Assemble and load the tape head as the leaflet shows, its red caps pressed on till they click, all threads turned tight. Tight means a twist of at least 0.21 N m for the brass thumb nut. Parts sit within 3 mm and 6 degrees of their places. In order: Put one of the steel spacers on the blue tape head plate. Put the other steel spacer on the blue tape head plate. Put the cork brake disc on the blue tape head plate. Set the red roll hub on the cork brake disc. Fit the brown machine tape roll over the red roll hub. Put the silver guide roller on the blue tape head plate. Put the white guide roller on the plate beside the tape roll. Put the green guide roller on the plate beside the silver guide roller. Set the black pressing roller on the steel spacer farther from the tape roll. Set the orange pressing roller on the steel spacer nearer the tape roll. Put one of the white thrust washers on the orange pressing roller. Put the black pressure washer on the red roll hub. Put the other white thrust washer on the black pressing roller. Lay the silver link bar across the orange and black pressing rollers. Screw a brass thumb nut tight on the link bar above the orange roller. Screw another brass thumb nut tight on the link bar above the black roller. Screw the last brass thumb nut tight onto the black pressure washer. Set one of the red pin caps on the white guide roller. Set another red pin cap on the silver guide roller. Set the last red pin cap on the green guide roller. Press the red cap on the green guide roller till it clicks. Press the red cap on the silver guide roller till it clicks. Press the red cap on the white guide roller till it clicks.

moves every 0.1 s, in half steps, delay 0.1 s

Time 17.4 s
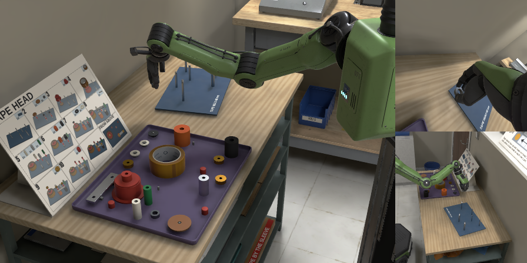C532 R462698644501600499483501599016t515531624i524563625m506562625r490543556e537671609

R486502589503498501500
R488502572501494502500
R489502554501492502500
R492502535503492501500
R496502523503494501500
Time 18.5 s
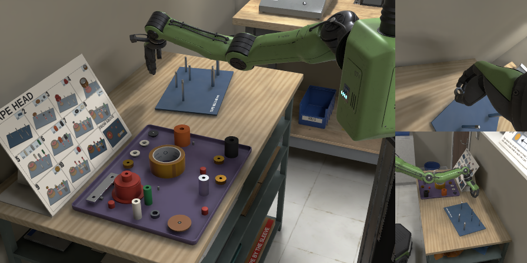C532 R459699664500600500478500598016t515531624i524563625m506562625r490543556e533661612

B500500480
R503498501t501514496i499492498m500493498 B500500462
R504498505 B500500447
B500500437
R501500502 B500500434
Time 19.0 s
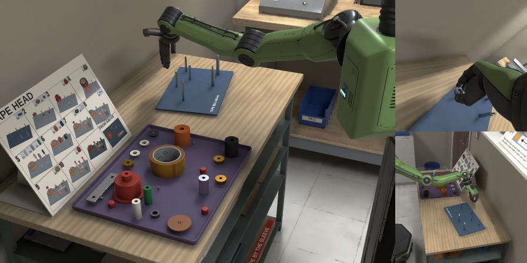C532 R478699683500600500491500600016t515531624i524563626m506562626r490543556e548661623

B500500435
B500500442
B500500453
B500500469
R497498497 B500500486
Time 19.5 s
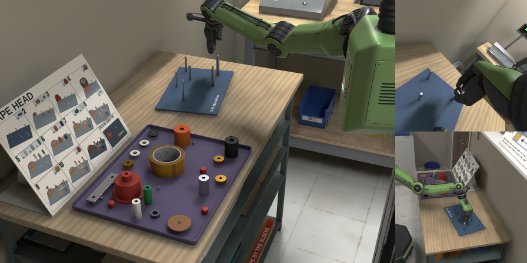C532 R516699709500600500512500599016t515531624i524563626m506562626r490543556e569661635

R495498493
R496500495
hold
hold
hold
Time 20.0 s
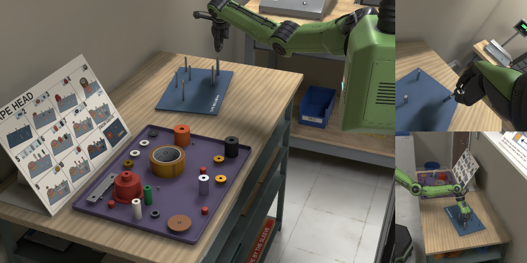C532 R517699710500600500513500599016t515531624i524563626m506562626r490543556e569661635

R497508499500498500500
R496516500500496500500
R496520500
R498518501500498500500
R500512500t502514496i498492497m500493497
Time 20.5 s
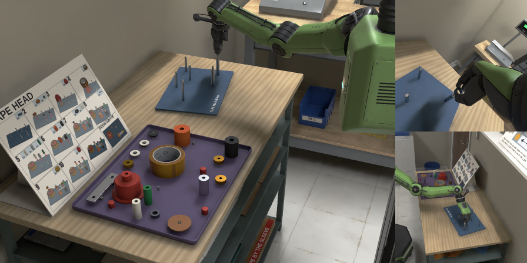C532 R517702710500600500511500599016t515531624i524563626m506562626r490543556e569662634

hold
R499502498
hold
hold
hold
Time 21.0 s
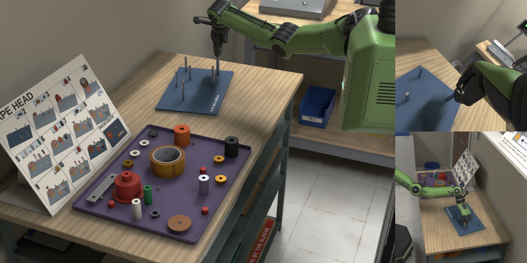C532 R517704710500600500511500599016t516531625i524563625m506562626r490543556e569663634

R500500500
R500506500t500509497i499494498m500495498
R500510500
R499512498500498500500
R499510498t501511497i499495498
R502510499
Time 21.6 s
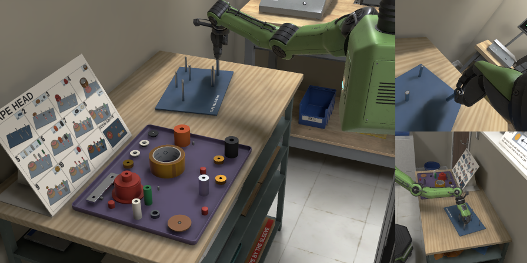C532 R517706710500600500510500600017t515530624i524562625m506562625r490543556e569663634

R502510499
R500512500
R500510500
R502508499
R501506497
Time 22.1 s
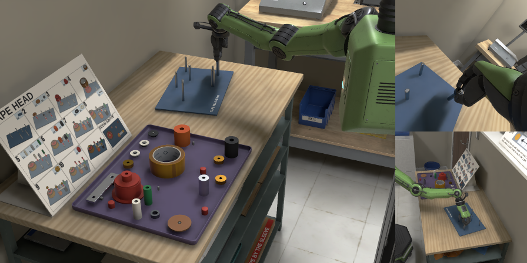C532 R517709710500600500510500600017t516530624i524563625m506561625r490543556e569664634

hold
R500504500t500513497i499494499
Rt500514496i499493498m500495498
Rt500515496m500494498
R500504500499498498500
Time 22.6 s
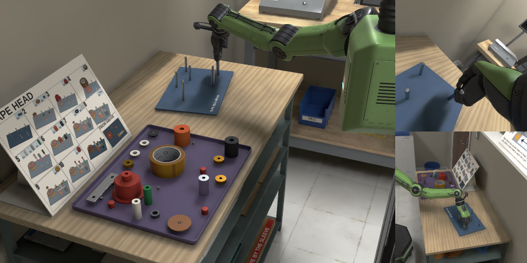C532 R517709710499600500510500600016t516531624i524562625m506561625r490543556e569664634

R498504501
R498504501500498500500
R499504498
R501504497500500500500
R502504499500502500500
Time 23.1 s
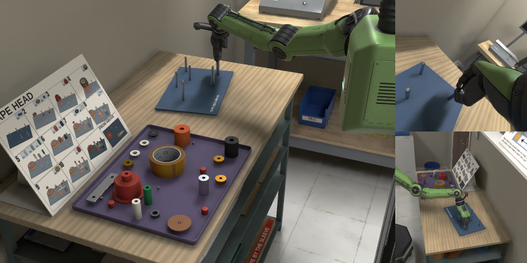C532 R517709710500600500509500600016t516531624i524562625m506561625r490543556e569664634

hold
hold
R503504501
R501504502
hold
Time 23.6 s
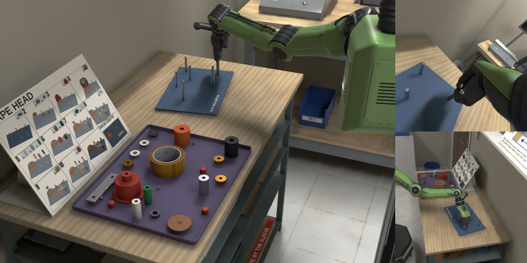C532 R517709710500600501509499600016t516531624i524562625m506561625r490543556e569664634

R499504503500498500500
hold
R498504501
R499504498
hold
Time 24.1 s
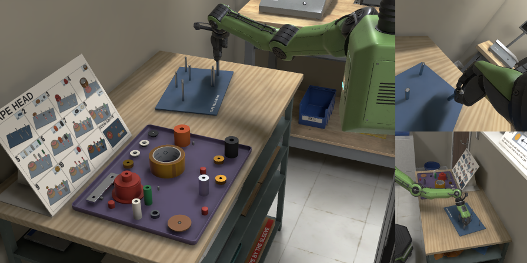C532 R516709710500600501508499600016t516531624i524562625m506561625r490543556e569664634

R502504499
Rt499514496
hold
hold
R500504500
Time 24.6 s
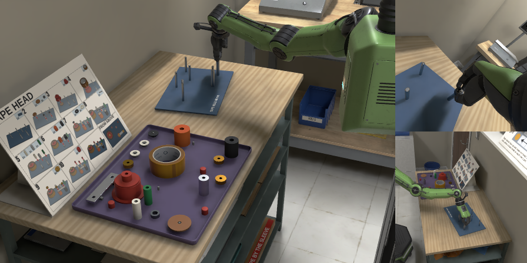C532 R517709710500600501509499600016t515531624i524562625m506561625r490543556e569664634

R498504501
R497504499
R499504496
R501504497499502498500
R504504499
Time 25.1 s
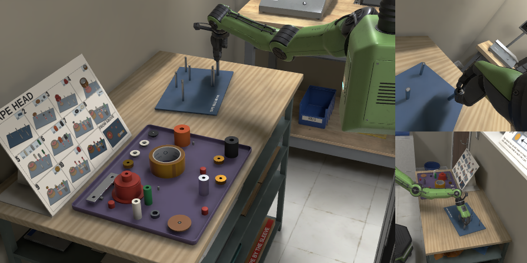C532 R517709710500600501509499600016t514531624i524562625m506562625r490543556e569664633

R504504500
R503504501500502500500
R501504504
R501504504498498501500
R500504504e496494500
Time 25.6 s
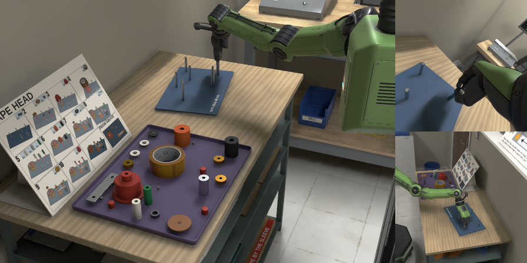C532 R517709710500600500509500600016t514531624i524562625m506562625r490543556e569663633

R496502501500498500500
R496500500t502515496
R496494500
R499496496
hold
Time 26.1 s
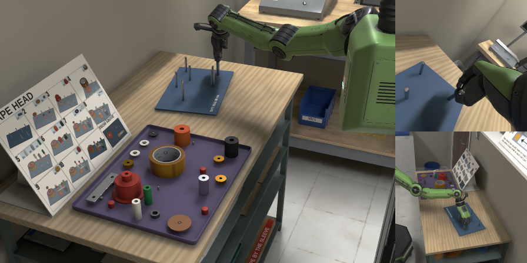C532 R517709710500600500509500600016t514531625i524562625m506562626r490543556e569664633

hold
R500500500
hold
hold
R499506498
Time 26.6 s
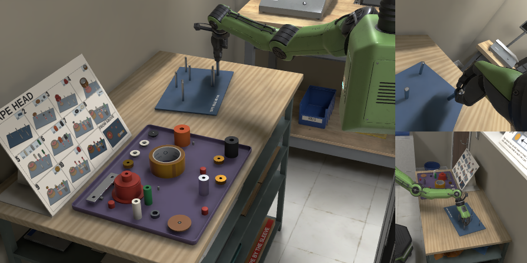C532 R517709710500600500509500600016t514531625i524562625m506562626r490543556e569664634

R499514498t503514496
R499526498500498500500
R497534499500496500500
R498542501500496500500
R497544499500494500500
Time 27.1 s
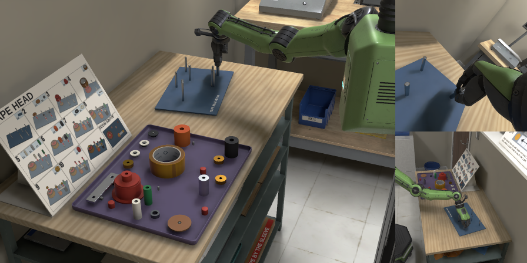C532 R517716710500600500506500600016t515531625i524562625m506562626r490543556e568665633

R497540499500494500500
R497532499500494500500t502513496i499494498
R497522499t502515495
R497514499500498500500
R497508499t502514496
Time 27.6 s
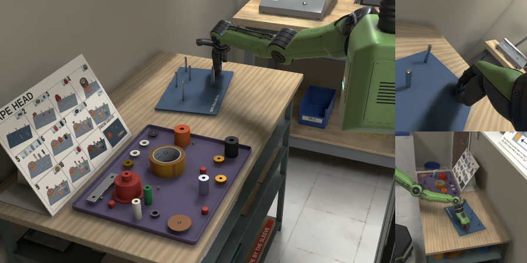C532 R517724710500600500502500600016t515531624i524562625m506562626r490543556e567666631

Ri499493498m500493497
R498502501
hold
hold
R497498499
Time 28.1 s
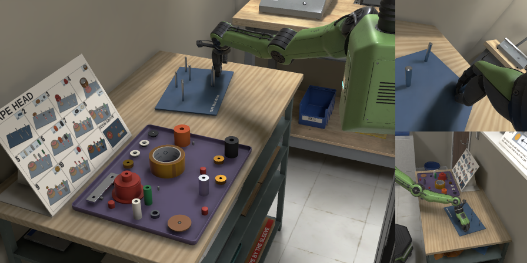C532 R517725710500600500502500600016t515531624i524562625m506562625r490543556e567666631

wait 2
R497500499t502511497i499495499m500494498
Rt501504499i500498499m500498499
Rt500499500i500501500m500501500
R497496499t500498500i500502500m500502500
R498488501t500497500i500503500m500503500
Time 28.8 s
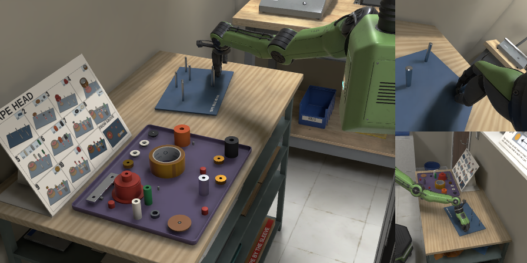C532 R517725710500600500502500600020t515529624i524564625m506564626r490543556e567666631

R500474500500504500500t500496500i500504500m500504500
R500456500500508500500t500494500i500505500m500506499r500498504
R502440499500508500500r500499505
R500420500500508500500i500503501r500499505
R499408496500508500500r500499506
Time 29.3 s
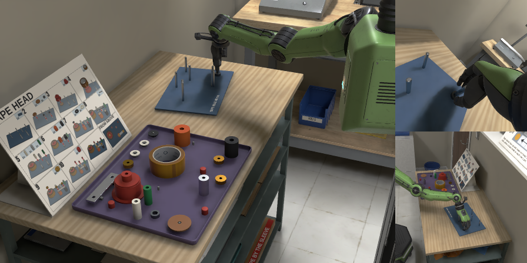C532 R516714710500600500507500600032t515523624i524569625m506571625r490542560e568664633

R494420479500506500500r500499505
R489448457500506500500r500499504
R485478452
R486498460
R492508475
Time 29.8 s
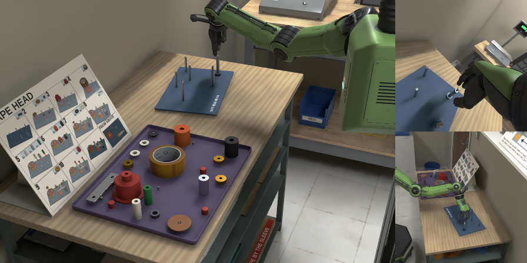C532 R514700701500600500512500599033t515523624i524571626m506571625r490540566e570666633

R497508486
hold
hold
R497500499
hold
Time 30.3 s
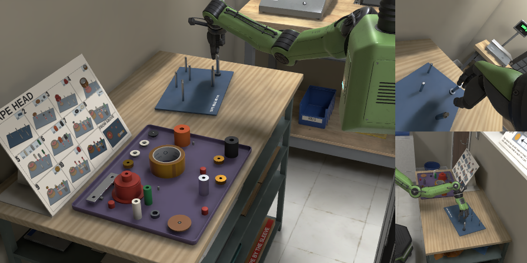C532 R513701699500600500512500599033t515523624i524571626m506571625r490540566e570668632

hold
B493500500
B481500500
B468500500
B456500501
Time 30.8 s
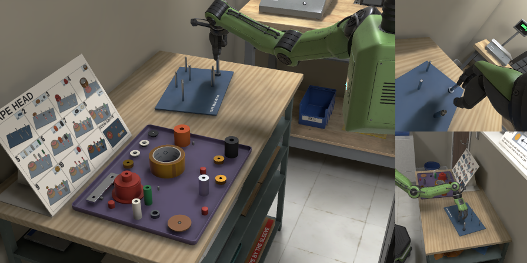C532 R519701698500600500512500599033t515523624i524571626m506571625r490540566e577668631

B447500501
B440500501
R502498499 B438500501
B438500501
B441500501
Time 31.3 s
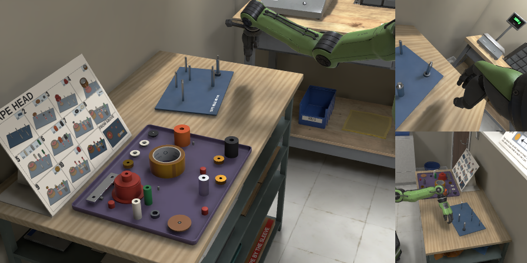C532 R551701693500600500512500599033t515523624i524571626m506571625r490540566e608668626

B447500501
B456500501
B467500500
B480500500
B493500501
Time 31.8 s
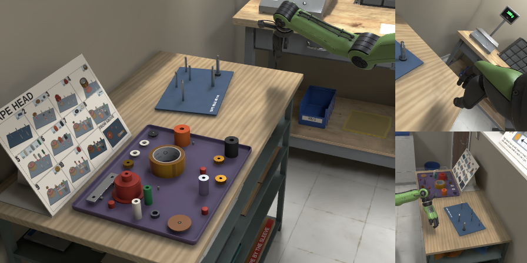C532 R572700690500600500511500599033t515523624i524571626m506571625r490540566e629668623

B500500506
B502500515
B501500525
R501498497 B500500534
B499500542
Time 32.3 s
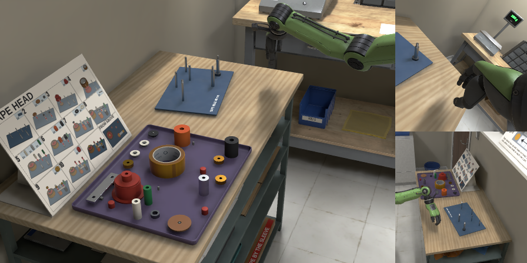C532 R560701682500600500505500600033t515523624i524571626m506571625r490540566e621668620

R499500496 B499500550
B500500557
R499500498 B500500564
B500500569
R499498498500498500500 B500500574
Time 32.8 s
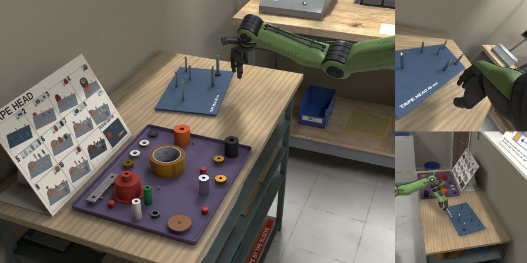C532 R525701652500600500483500598033t515523624i524571626m506571625r490540566e599668605

B500500577
B500500580
R499500498 B500500582
B500500582
B500500582
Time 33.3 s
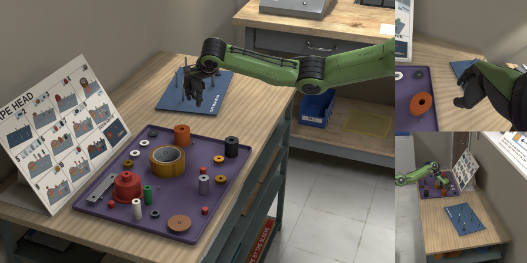C532 R490701600500600500453500589033t515523624i524571626m506571625r490540566e575668577

B500500580
B500500577
B500500573
B500500568
B500500562
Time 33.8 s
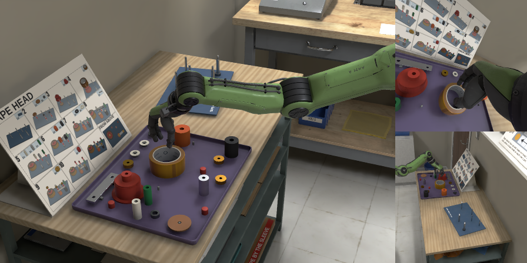C532 R473701545500600500431500572033t515523624i524571626m506571625r490540566e561668546

R501498502 B500500555
B500500547
B500500539
R501500502 B500500531
B500500522
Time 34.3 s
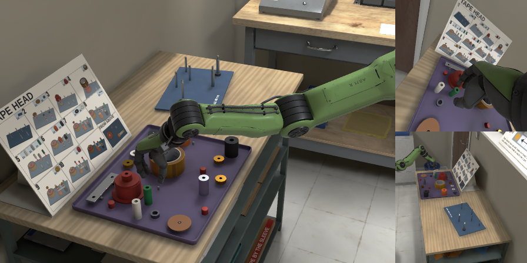C532 R470701510500600500420500559033t515523624i524571626m506571625r490540566e557668526

B500500512
R499498503500502500500
hold
R498500501500500500500
hold
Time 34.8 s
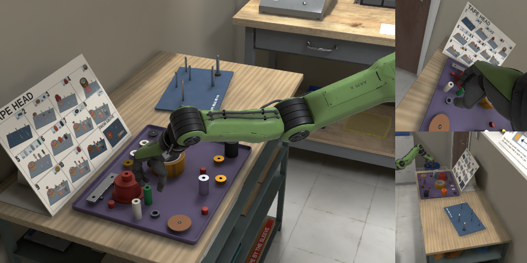C532 R470701506500600500419500558033t515523624i524571626m506571625r490540566e557667524

hold
R502500499
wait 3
R501500508500504500500
R500504517500508500500
R501520519500508500500
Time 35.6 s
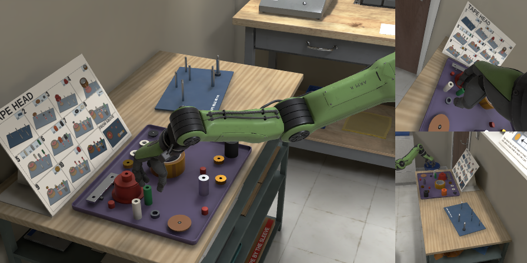C532 R470701508500600500420500560033t515523624i524571626m506571625r490540566e557667525

R501536513500506500500
R500540506
R499534503
R501524502
R500514500
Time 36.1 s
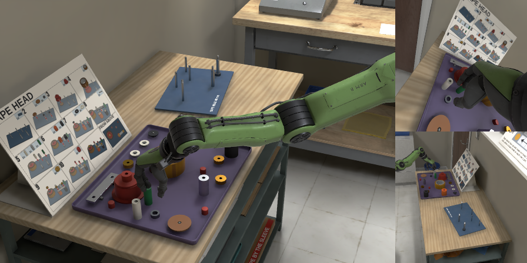C532 R470709510500600500422500562033t515523624i524571626m506571625r490540566e558670525

R502508499
hold
R500502500
hold
hold
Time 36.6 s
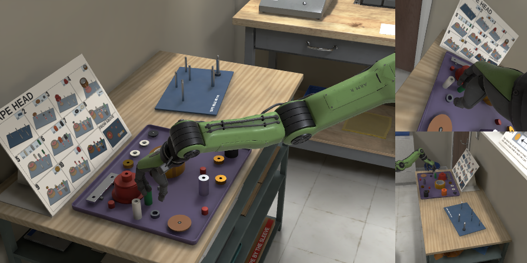C532 R470711510500600500422500562033t515523624i524571626m506571625r490540566e558670525

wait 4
R499508498500498500500
R499520498500496500500
R500536500500496500500
R500548500500494500500
R500550500500494500500
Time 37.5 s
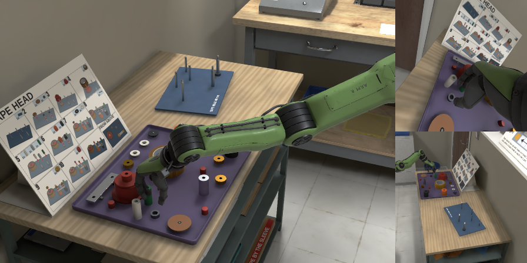C532 R470717510500600500420500560033t515523624i524571626m506571625r490540566e559672525

R500544500501494502500
R500534500501494502500
R502522499500496500500
R500510500
R500506500
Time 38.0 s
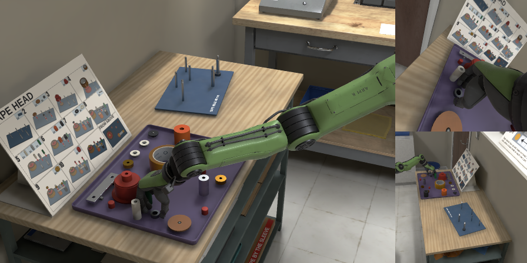C532 R470726510500600500417500556033t515523624i524571626m506571625r490540566e560674524

hold
hold
Rt500505500i499493499m500496500
hold
Rt500505500m500496501
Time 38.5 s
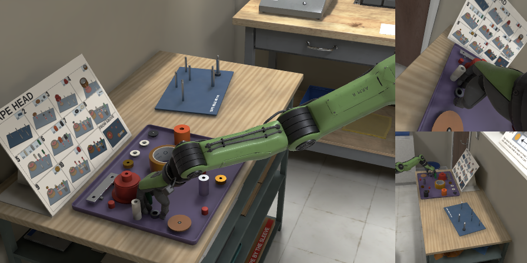C532 R470727510500600500417500556029t515524625i524567625m506569625r490540566e560674524

Rt500506499i500496500m500496500
Rt500506500m500495500
Rt500506500i500496501m500494500
Ri500496500m500495500
Rt501501499i500501500m500495500
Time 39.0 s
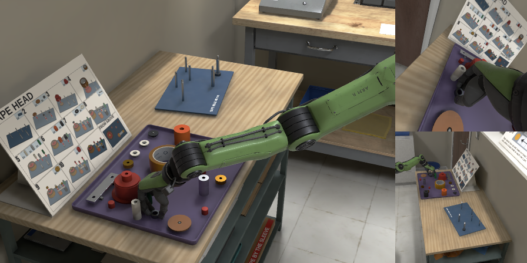C532 R470726510500600500417500556019t514528625i524562626m506562626r490540566e560674524

Rt501508498i500497499m500498499
Rt501514496i499495498m500497497r500500498
Rt502519495i499492498m500495497r500500497
Rr500500497
Rt501516496m499494498r500500497
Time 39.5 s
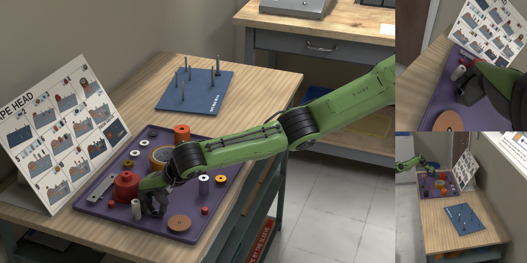C532 R470727510500600500417500556016t515530624i524561626m506561625r490540564e560674524

Ri499492497m499493497r500500497
Rr500500497
hold
Rr500501497
hold
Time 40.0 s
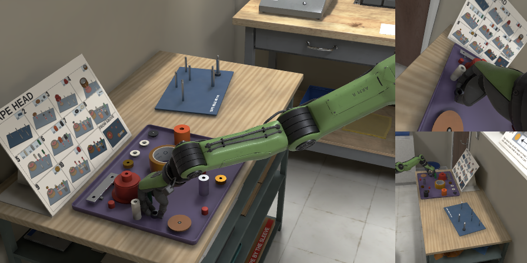C532 R470727510500600500417500556016t515530625i524560625m506561625r490540559e560674524

hold
R500490500i498493498m500494498r500501498
R500478500500502500500
R500462500500506500500
R502446499500508500500
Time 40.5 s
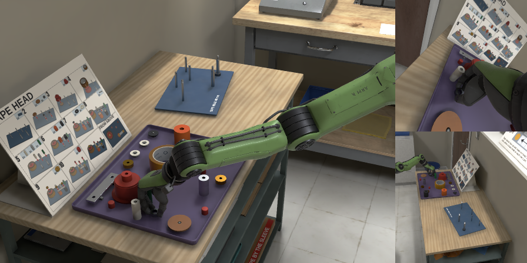C532 R470724510500600500418500558016t515530625i524561626m506562625r490542556e560673525

R502426499500508500500
R505414496500508500500
R528420478500508500500
R557438458500506500500
R575458444500500500500
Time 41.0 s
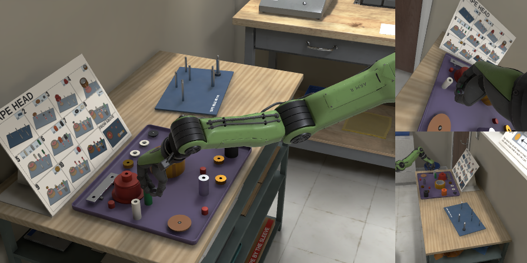C532 R474704507500600500423500563016t515531625i524561626m506562625r490542556e559671526

R581474440500494500500
R584488436499486498500
R584496436499480498500
R584502434499474498500
R582504435499468498500
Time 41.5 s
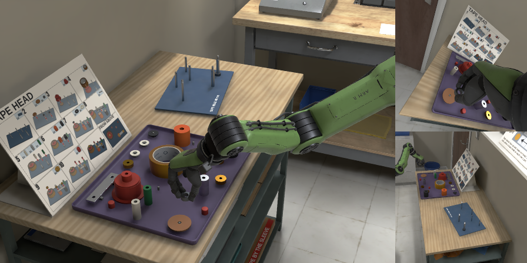C532 R496699491499600500416499555016t515531625i524561626m506562625r490542556e566681526

R572504443501468497500
R561506452501470497500
R544506463499476498500
R530504473500482500500
R520504481500488500500
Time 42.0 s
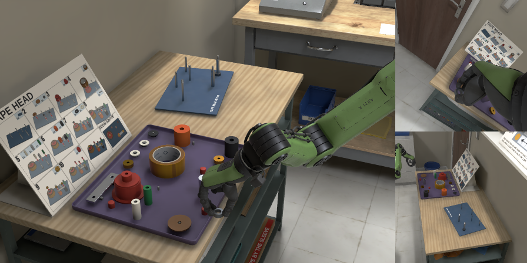C532 R512700479499600500405499532016t515531625i524561626m506562625r490542556e572688525

R513504489499494498500
Rt500514496i498491497m500493497r500501500
hold
hold
R502500499 B499500499
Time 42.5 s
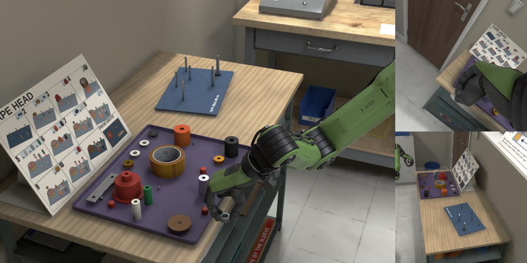C532 R514700477500600500404500527016t514530625i524561625m506562625r490543556e572689524

B495500491
B487500477
B477501460
R503498507 B468502445
R503498507 B462502436
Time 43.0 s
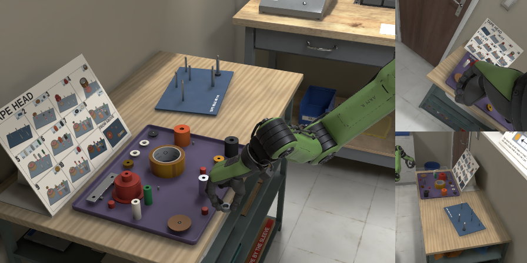C532 R516701495500600500407500536016t514530625i524561625m506562625r490543556e580689543

B459502432
B459503431
B462502434
R500498500 B467502444
B474501456
